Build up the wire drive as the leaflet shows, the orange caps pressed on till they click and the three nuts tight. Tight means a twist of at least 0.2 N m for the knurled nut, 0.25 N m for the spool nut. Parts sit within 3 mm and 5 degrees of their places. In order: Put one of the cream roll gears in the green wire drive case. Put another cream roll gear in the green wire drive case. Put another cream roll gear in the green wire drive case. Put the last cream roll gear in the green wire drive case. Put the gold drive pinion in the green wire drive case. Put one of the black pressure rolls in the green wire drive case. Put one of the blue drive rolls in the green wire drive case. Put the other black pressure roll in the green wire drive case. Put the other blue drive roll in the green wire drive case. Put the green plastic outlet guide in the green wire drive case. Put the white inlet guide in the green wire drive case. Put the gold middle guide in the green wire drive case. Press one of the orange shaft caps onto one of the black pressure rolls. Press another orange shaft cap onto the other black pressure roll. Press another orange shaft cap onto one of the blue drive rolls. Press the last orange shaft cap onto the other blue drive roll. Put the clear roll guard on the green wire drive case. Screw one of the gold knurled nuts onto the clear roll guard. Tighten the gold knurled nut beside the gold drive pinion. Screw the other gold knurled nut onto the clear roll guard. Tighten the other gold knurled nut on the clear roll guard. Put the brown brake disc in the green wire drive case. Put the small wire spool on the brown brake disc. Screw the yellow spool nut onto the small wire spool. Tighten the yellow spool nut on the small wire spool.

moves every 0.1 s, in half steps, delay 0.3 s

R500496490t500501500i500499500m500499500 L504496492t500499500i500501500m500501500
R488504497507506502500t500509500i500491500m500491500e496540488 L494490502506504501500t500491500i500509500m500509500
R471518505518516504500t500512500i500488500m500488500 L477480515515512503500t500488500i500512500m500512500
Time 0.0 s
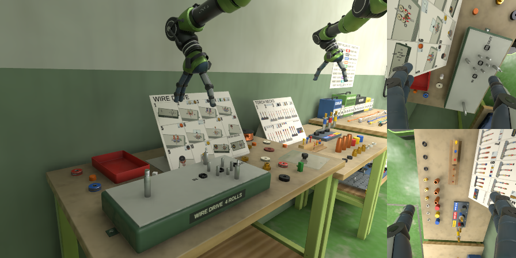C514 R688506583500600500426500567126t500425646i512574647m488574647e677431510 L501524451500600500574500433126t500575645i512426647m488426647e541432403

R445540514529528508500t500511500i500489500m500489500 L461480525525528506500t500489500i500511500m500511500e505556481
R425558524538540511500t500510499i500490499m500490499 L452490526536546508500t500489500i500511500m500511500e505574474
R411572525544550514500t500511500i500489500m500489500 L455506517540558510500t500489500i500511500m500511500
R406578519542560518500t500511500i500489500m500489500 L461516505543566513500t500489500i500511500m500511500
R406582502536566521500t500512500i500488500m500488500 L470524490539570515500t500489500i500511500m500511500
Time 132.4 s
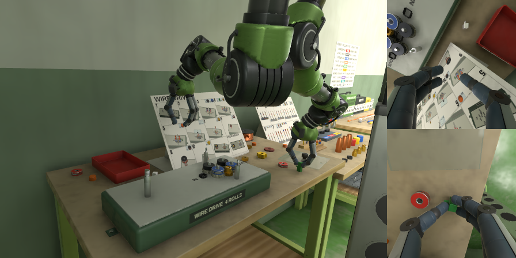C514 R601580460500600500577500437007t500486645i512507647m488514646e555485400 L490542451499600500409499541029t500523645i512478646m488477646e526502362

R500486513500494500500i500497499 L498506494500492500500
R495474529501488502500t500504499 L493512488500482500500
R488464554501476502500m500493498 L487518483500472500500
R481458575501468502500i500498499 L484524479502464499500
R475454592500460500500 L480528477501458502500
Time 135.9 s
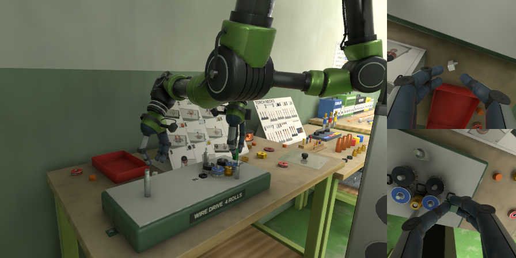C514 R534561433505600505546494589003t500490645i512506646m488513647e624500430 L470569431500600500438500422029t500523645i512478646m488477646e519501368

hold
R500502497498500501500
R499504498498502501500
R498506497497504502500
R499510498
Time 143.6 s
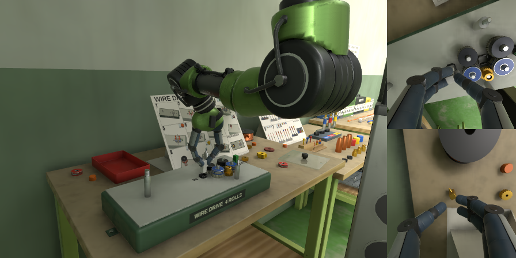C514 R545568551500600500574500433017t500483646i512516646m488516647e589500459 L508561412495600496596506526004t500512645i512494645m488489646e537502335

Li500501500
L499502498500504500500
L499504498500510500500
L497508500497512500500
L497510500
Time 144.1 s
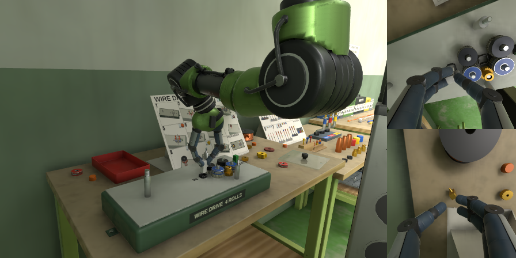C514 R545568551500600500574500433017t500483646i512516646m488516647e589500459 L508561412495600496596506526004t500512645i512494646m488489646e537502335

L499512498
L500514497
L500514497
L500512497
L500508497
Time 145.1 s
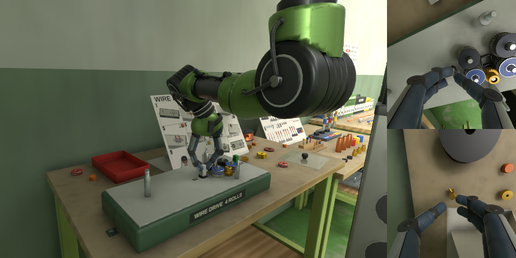C514 R545568551500600500574500433017t500483646i512516646m488516647e589500459 L508565412495600495598506520004t500512645i512494646m488489646e536502337

hold
R500514497500496500500t500496500i500504501m500504500 L499498498t500495498m500507497
R500532497500494500500 L499496498t500499500i500501500m500502500
R500542497500492500500i500504500 Lt500501500i500499500m500499500
R500542497500492500500 L500496497t500503500i500497500m500498500
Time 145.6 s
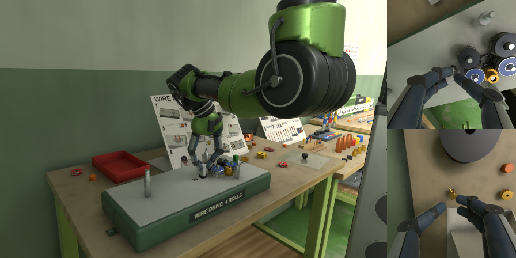C514 R545568551500600500574500433017t500483646i512516646m488516647e589500459 L508564412495600495598506520004t500512645i512494646m488489646e536502337

R503538498500492500500 L500496497t500504500i500496500m500497499
R502532496 L500494497t500504500i500495500m500496499
R503524498 L500486497503500498500i500495500m500497500
R500516497501498502500 L500476497508500494500t500501500i500493500
L500470497510500493500t500501500
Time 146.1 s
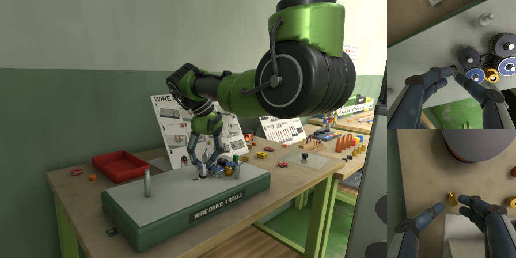C514 R545577551500600500578499437024t500479646i512520646m488520647e589499461 L507564412495600495598506520010t500516645i512491646m488486646e536502337

L500470497510500493500m500499500
L500478497506500495500i500497501
hold
hold
hold
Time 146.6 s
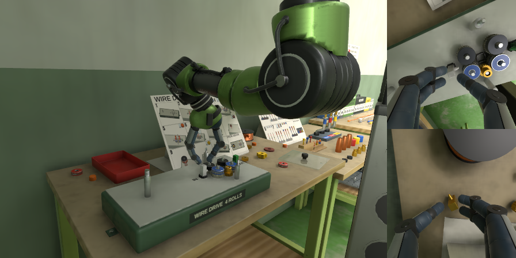C514 R545580550500600500579500438025t500479646i512520646m488520647e588499462 L507559412499600500598502520017t500518645i512484646m488483646e537502336

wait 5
Rt500505500i500496500m500494500
hold
Rt500505500i500496500m500494500
Rt500505500i500496500m500494500
Rt500505500i500496500m500494500
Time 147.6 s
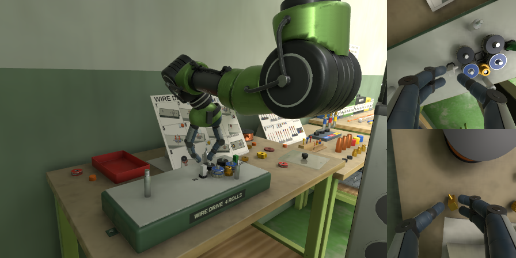C514 R545580550500600500579500438021t500481646i512519646m488518647e589499462 L507558412499600500598501520018t500518645i512483647m488483646e538502336

Rt500505500i500496500m500494500
Rt500505500i500495500m500494499
Rt500501500i500501500m500494500
R499498498t500503498i500498499m500498499
Rt500506497i500495498m500497498
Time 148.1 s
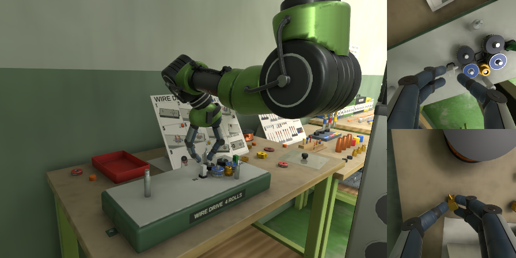C514 R545580550500600500579500438008t500487646i512514647m488510647e589499462 L507558412499600500598501520018t500518645i512483647m488483646e538502336

Rt500508496i500493497m500497497
hold
R505490496500498500500i500492497m500497499 L494500499502496499500
R510478493500492500500 L481502502502488499500
R517464487500482500500 L463506508500478500500
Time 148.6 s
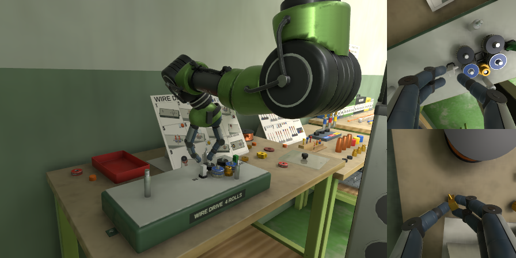C514 R545580550500600500579500438004t500489645i512514647m488507646e588499462 L507558412499600500598501520018t500518645i512483647m488483646e538502336

R527456482500470500500 L447508510500468500500
R535452476500462500500t500507498i500491497m500497499 L435510514500462500500
R539450472500456500500 L427512516500456500500
R543448470500452500500 L422514517500454500500
R546446468499452498500t500507497 L421514518500452500500
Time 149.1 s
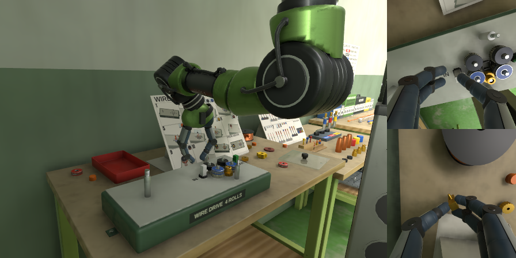C514 R548574549500600500585500447004t500490645i512514646m488507646e590500460 L501559414500600501594500533018t500518645i512483647m488483646e537502338

R546442465499452498500 L421514518501452502500
R547438459497452500500 L421514518501452502500
R545438450498452501500 L421512518501454502500
R541442441498452501500 L419512516500454500500
R532450433499452498500 L419512516498452501500
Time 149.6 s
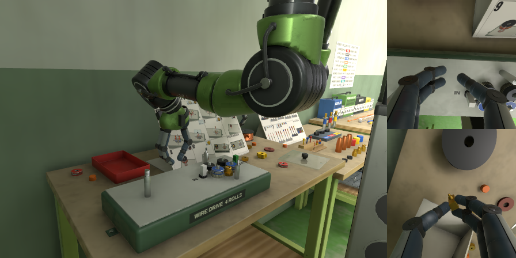C514 R557563542500600501598500478003t500490645i512514647m488507646e594501455 L485562418500600500578499562018t500518645i512483647m488483646e533503346

R521458426499452498500 L419512516498452501500
R510466417499452498500 L422514517501452502500
R501474409497452500500 L421514518501452502500
R493480402497452500500 L421514518501452502500
R484484397497452500500 L421512518500452500500
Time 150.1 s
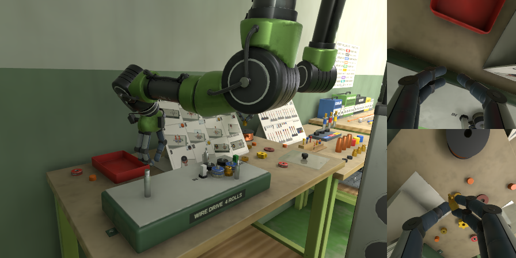C514 R563553530500600501599500513003t500490645i512514647m488507646e596502448 L468565422501600500553500585018t500518645i512483647m488483646e526503352

R474488394499452498500 L421512518500454500500
R465492391500452500500i500490496 L421512518501454502500
R458496389500452500500 L422512517500454503500
R453498385498452501500 L422512517500452503500
R451500384498452501500 L421512518500452503500
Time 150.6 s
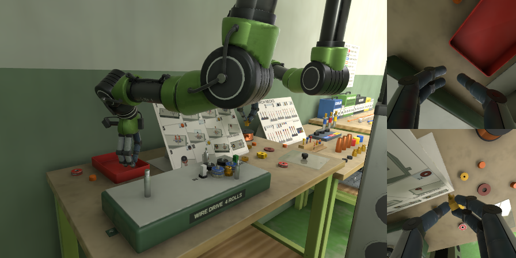C514 R560549510500600501589499546003t500490645i512514647m488507646e598503436 L452568427501600500521500598018t500518645i512483647m488483646e517502358

R450500382498452501500 L422512519501452502500
R449502380498452501500 L422512519501452502500
R446502380498452501500 L422512519500452500500
R446502380498452501500 L428512517500456500500
R446500380498452501500 L435510514501462502500
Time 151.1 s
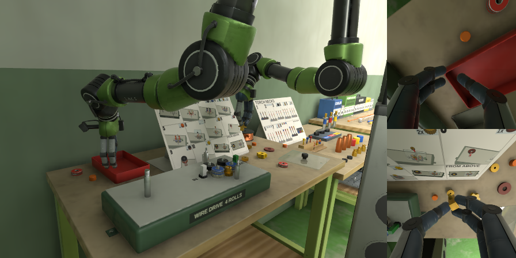C514 R550549486500600501568499573003t500490645i512514647m488507646e604503425 L435571431501600500487500599018t500518645i512483647m488483646e508500364

R446500380498452501500 L448508512501468502500
R445502378497452500500 L462504509500476503500
R447502377497452500500 L476502505500484503500
R444502377498452501500
R446502380497452502500 L497500500
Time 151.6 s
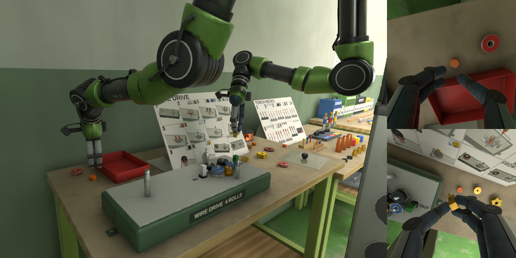C514 R538550461501600501539499592003t500490645i512514647m488507646e612502424 L421574435501600500459500591018t500518645i512483647m488483646e497495371

R451504386497452502500 L500498500500500500500
R456510396498452501500i500489496m500498500 L502498499
R462520401501452502500
R470526415502456503500
R479530433504460505500
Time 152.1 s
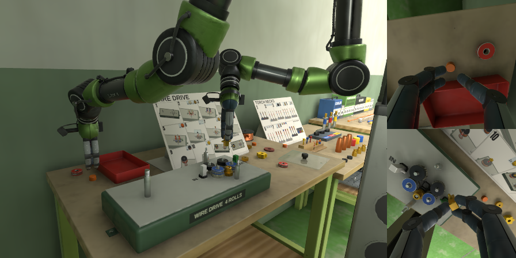C514 R527550437500600501505499600003t500490645i512514646m488507646e611502431 L418574435500600500455500589018t500518645i512483647m488483646e495494373

R488536454505470506500
R496546475506482505500
R502542489
R502528496502498503500
hold
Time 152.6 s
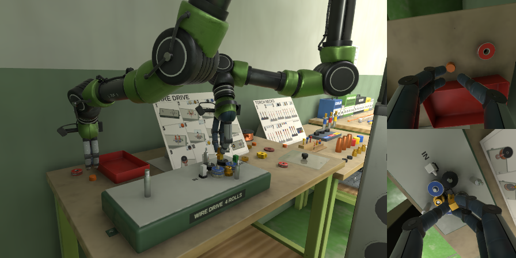C514 R521557423498600504476496597003t500490645i512513646m488507647e605503435 L418574435501600500455500589018t500518645i512483647m488483646e495494373

hold
hold
hold
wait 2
R503500500
hold
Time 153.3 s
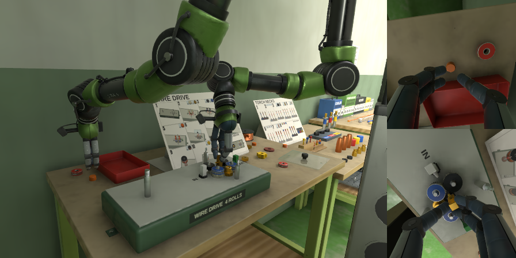C514 R521561422496600506475494597003t500490645i512513646m488507647e606503435 L419574435501600500455500589018t500518645i512483647m488483646e495494373

hold
R503500500502500499500
R504502499506498495500
R505506496508498494500t500506498i500489495m500498499
R505510496
R503512498
R503514500t500505498i500491497m500500499
R503512500t500504498i500493497m500501500
R503508500
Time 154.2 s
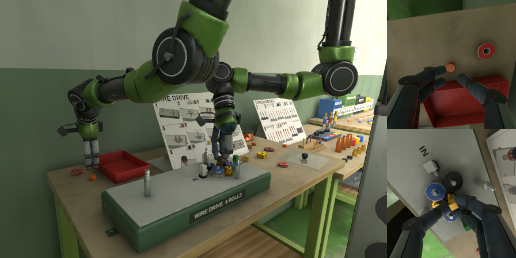C514 R522562422499600509474491596003t500489645i512513646m488506646e604503435 L419574435501600500455500589018t500518645i512483647m488483646e495494373

hold
hold
hold
Rt500503499i500495498 L500514500t500505500i500495500m500495500
R502498499t500501500i500499500 L500530500
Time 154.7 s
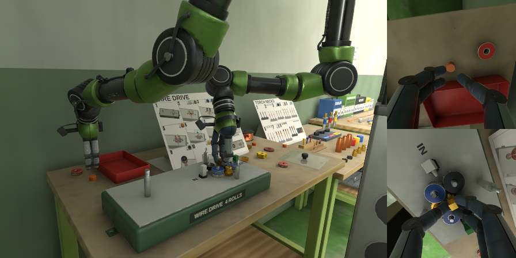C514 R522565422499600509474491596004t500489645i512513646m488507646e604503435 L419574435501600500455500589018t500518645i512483647m488483646e495494373

Rt500499500i500501500m500501500 L501540502i500496500
R502496499t500497500i500502500m500503500 L501540502
Rt500496500i500503500m500504500 L503536500
R503494500t500496500i500504500m500505500 L502530499
R503486500494498499500t500497500i500503500m500506500 L502522499
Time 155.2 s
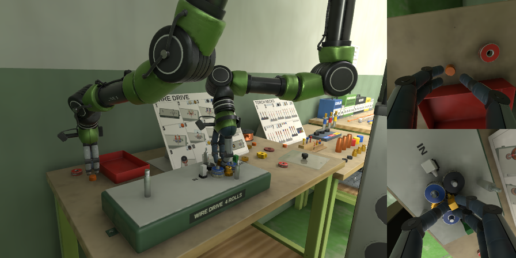C514 R522565422499600509474491596006t500488645i512515647m488508646e604503435 L418579435501600500455500589028t500523645i512478647m488478646e493493374

R503476500489498498500t500497500i500501500m500506500 L502516499
R501468502486500498500i500499500
R501468502486500498500
R501476502
Rm500501500
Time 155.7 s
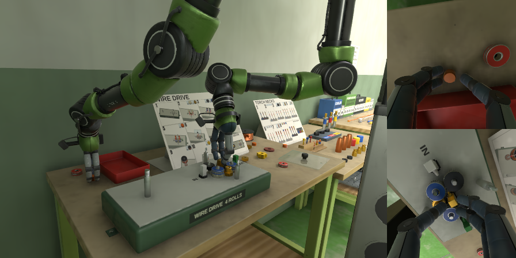C514 R522562422499600505473495596017t500483645i512518646m488515646e604503435 L418585435501600500455500589028t500523645i512478647m488478646e490491376

hold
hold
L503500500501500502500t500499501
hold
hold
hold
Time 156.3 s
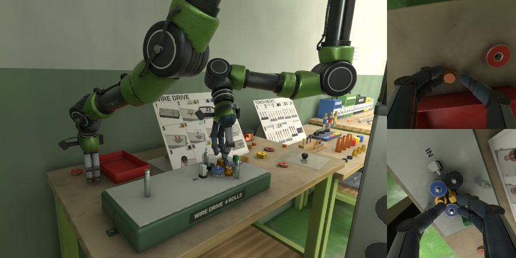C514 R522558422500600500473500596018t500482645i512517646m488517646e604503435 L418585435500600500455500589028t500523645i512478646m488478646e490491376

L503498498496500498500t500501500i500501500
L503496498492500496500
L502496499
hold
hold
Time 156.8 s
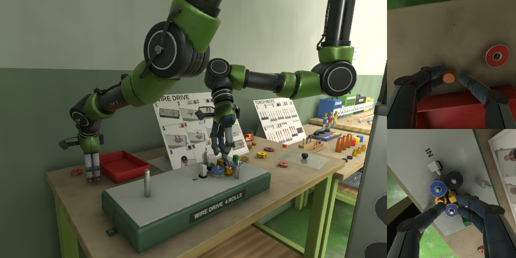C514 R522558422500600500473500596018t500482645i512517646m488517646e604503435 L418585435500600500455500589027t500522646i512478647m488478646e490491376

hold
Lt500495500i500504500m500504500
Li500505500
Lt500494500i500505500m500504500
Lt500494500i500505500m500504500
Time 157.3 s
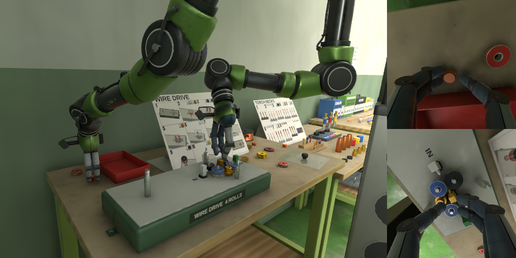C514 R522558422500600500473500596018t500482645i512517646m488517646e604503435 L418585435501600497455503589027t500523646i512479647m488478646e489490377

Lt500494500i500505500m500504500
Lt500497500i500505500m500504500
Lt500496498i500503499m500502499
Lt500488494i500509496m500508497
Lt500481491i500514494m500513495
Lt500480490i500516493m500515494
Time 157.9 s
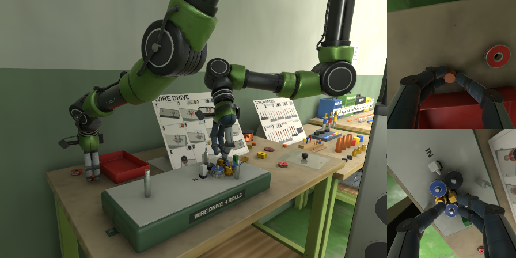C514 R522558422500600500473500596018t500482645i512517646m488517646e604503435 L418585435501600497455503589015t500516646i512485647m488483647e489490377

R504500502500502500500 L503494500t500482491m500516494
R511500514500510500500 L503470500504500502500t500483492
R519502531498520501500 L504442499505502504500
R528502549498532501500 L503406498505504504500
R534502562498540501500 L509382498504506502500
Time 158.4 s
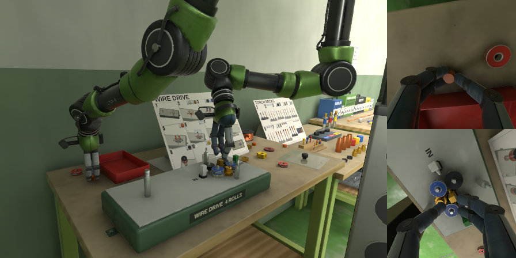C514 R522558422500600500473500596018t500482645i512517646m488517646e604503435 L418585435501600497455503589011t500512644i512486647m488483646e489490377

R540504572500544500500 L535384493500510500500
R542504578500546500500 L568402491500514500500
R544504584502548499500 L605438486499516498500
R545504586502548499500 L628468483499516498500
R545510586503548500500 L642488482499516498500
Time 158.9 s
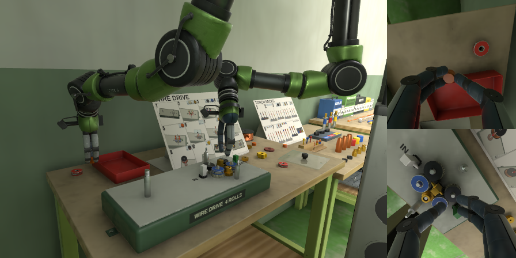C514 R527559432500600499495501600018t500482645i512517646m488517646e611502433 L419567435500600500458500591011t500512644i512486647m488483646e497495371

R548520586503548500500 L647498481499516498500
R544532584503548500500 L647500481500516500500
R542542581502548499500 L647500481500516497500
R540550575502546499500 L645500480500518497500
R537554568502542499500 L644498481500518497500
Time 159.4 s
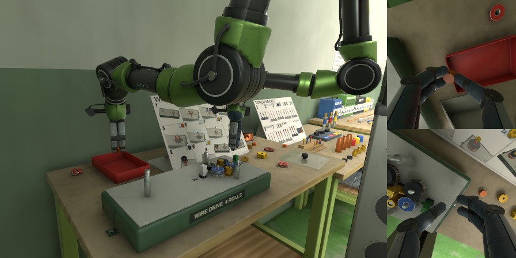C514 R536561450500600499529501596018t500482645i512517646m488517646e617501425 L444559432499600500468500595011t500512644i512486647m488483646e516502360

R531550557502536499500 L645500480500516500500
R524542545502528499500 L645498480500516500500
R515526526 L645498480499516498500t500484493i500516493m500517493
R507512512503508500500 L644498481495516496500
R502504503 L639500482493516498500
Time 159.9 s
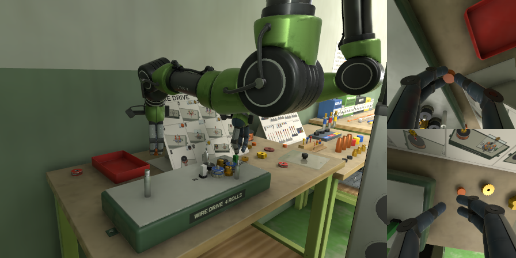C514 R544571465500600498557501582018t500482645i512517646m488517646e614501419 L474559428500600500480500598011t500512644i512486647m488483646e533503345

L628500483490516497500
L600504486492518499500
L571506491493518498500
L539506495
L519502498498506497500
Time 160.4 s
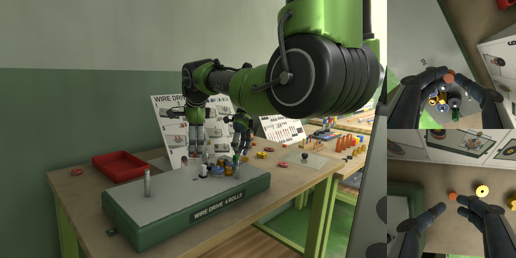C514 R546574469500600499563501577018t500482645i512517646m488517646e613501419 L503559424499600496492504600011t500513644i512486646m488484646e537501329

hold
hold
hold
Lt500482492i500518492m500518492
L498502497499502498500t500481491i500519491m500519491
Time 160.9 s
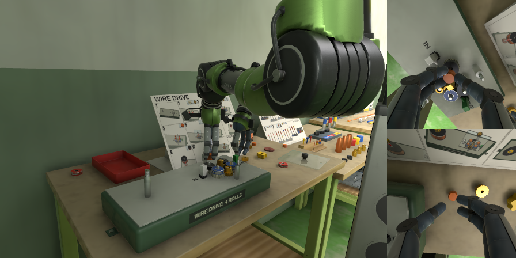C514 R546574469500600499563501577018t500482645i512517646m488517646e613501419 L512560423500600493499507600011t500513644i512486646m488484646e535500326

L495506496
L495510496t500480491m500519492
L499512498
L500514497
L502514499
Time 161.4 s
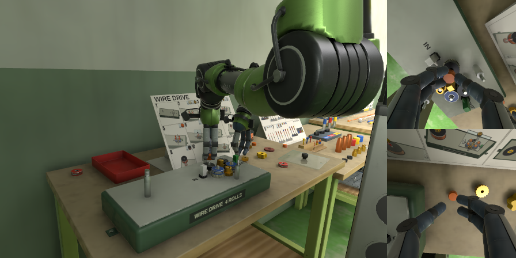C514 R546574469500600499563501577018t500482645i512517646m488517646e613501419 L512560423501600492500508600010t500513644i512486646m488484646e536500327

L502514499
L502514499
L502514499
L500516497
L499514498
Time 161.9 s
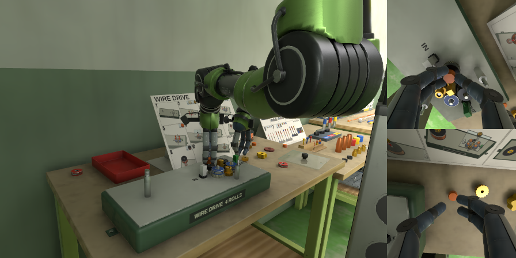C514 R546574469500600499563501577018t500482645i512517646m488517646e613501419 L512563423501600492500508600011t500513645i512487646m488485646e536500327

L499510498
L499506498
hold
hold
R500516500t500496500i500504500m500504500 L500504497t500484493i500515494m500515494
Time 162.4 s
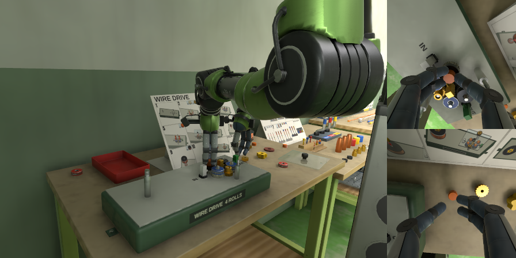C514 R546574468500600500563501577018t500482645i512517646m488517646e613501419 L512564423501600492500508600010t500513644i512487646m488484646e536500327

R500532500t500495500i500505500m500505500 L500502497t500494498i500506498m500506498
R498542501 L500500497t500501500i500499500m500499500
R498542501 L499496498t500502500i500498500m500498500
R500536500502500499500 L500486497504502499500t500503500i500497500m500497500
R502530499 L500476497508500501500
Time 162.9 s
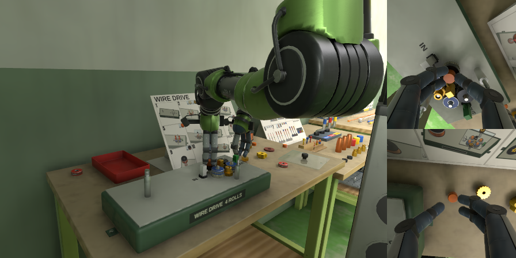C514 R546577469500600499563501577025t500478645i512520646m488520646e612501419 L512564423501600492500508600012t500513644i512486646m488484646e536500327

R502524499 L500466497512500503500
R502518499 L502466496512500503500t500502500i500499500
L502474496t500503500i500499500m500501500
Li500499500
Lt500502501m500500501
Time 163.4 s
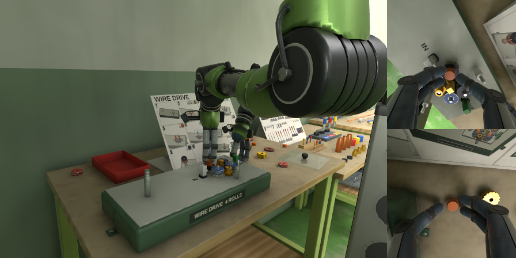C514 R546584469501600500563500577028t500477645i512522647m488522646e611501421 L512561423500600497501503600018t500517645i512483646m488481646e536500325

Li500499501
Li500499500
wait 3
L500500500
hold
hold
R500498500503500498500t500500501 L501500502
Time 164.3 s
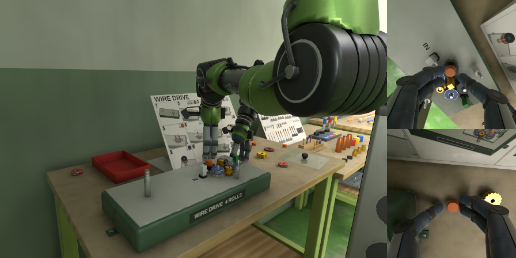C514 R546585469500600500563500577028t500477645i512522646m488522646e611501421 L512558422500600499501501600022t500520646i512481646m488480647e537499323

R499496498506500495500
hold
hold
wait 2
Rt500506499i500495500m500496500
hold
